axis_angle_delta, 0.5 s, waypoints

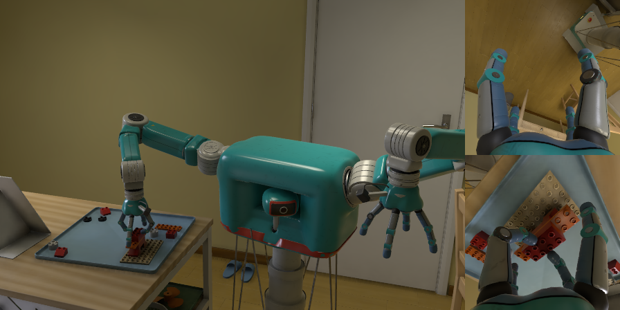R 318 -388 71, 0 0 -100, 41 -91 0, 26, tips 0 -20 111, 76 0 122, 0 20 111, -76 0 121. L 386 447 309, 0 0 -100, 0 -100 0, 126, tips 0 73 123, 73 0 123, 0 -73 123, -73 0 123. Base. Camera 1367 673 779, -80 -53 -29, -55 84 0

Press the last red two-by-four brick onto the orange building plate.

right position: -0.4 -0.6 1.3; rotation: -0.13 0.38 0.92 0.3; gripper: 3.9; thumb: 0.0 -0.6 -0.1; index: 0.9 0.0 -0.5; middle: 0.0 0.7 0.0; ring: -1.0 0.0 -0.5
left position: 0.0 0.0 0.1; rotation: 0.10 -0.98 -0.20 0.1
base: 0.0 0.0 0.0
